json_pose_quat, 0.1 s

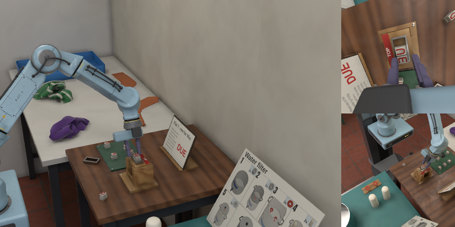R 605 -24 115, 1 -37 -93, -100 2 -2, 27. Base. Camera 96 -1497 991, 36 83 -42, 91 -41 -1
{"arm": {"position": [0.605, -0.024, 0.115], "rotation": [0.129, 0.686, -0.703, 0.138], "gripper": 0.027}, "base": [0.000, 0.000, 0.000]}

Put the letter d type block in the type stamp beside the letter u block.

{"arm": {"position": [0.606, -0.025, 0.119], "rotation": [0.128, 0.686, -0.703, 0.137]}}
